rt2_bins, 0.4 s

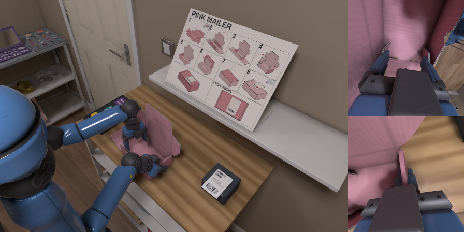R 504 -112 874, 64 -6 -77, -9 -100 1, 13. L 500 66 900, 0 0 -100, -99 10 0, 86. Base. Camera 86 -591 1808, 52 50 -70, 69 -72 0

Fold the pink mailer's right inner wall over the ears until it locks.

0 128 128 128 128 128 128 255 128 128 129 128 128 128 34 128 128 128
